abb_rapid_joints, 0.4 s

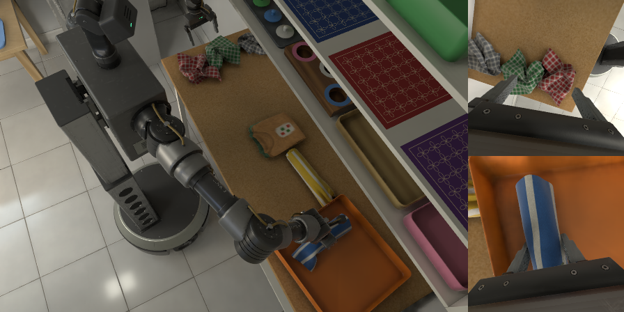R joints 77 86 -113 83 -32 -5 86, 414 -722 886, 37 -16 -91, 0 -99 17, 58. L joints 114 37 -122 118 -55 6 76, 495 218 1057, 10 -18 -98, -99 4 -11, 110. Torso joints 821. Base. Camera -63 -752 2175, 27 35 -90, 82 -57 2
T_ROB_R: MoveAbsJ [77.0,86.1,-113.0,82.5,-31.8,-5.1,85.5], vmax, fine, tool0;
T_ROB_R: g_MoveTo 57.6;
T_ROB_L: MoveAbsJ [114.1,37.0,-121.9,117.6,-54.9,6.2,75.7], vmax, fine, tool0;
T_ROB_L: g_MoveTo 109.6;
Set_torso [821.4];
Set_base [0.0,0.0,0.0];

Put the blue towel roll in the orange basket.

T_ROB_R: MoveAbsJ [76.5,86.3,-112.8,85.3,-31.5,-7.3,86.7], vmax, fine, tool0;
T_ROB_R: g_MoveTo 44.2;
T_ROB_L: MoveAbsJ [114.1,37.1,-121.9,117.7,-54.8,6.1,75.7], vmax, fine, tool0;
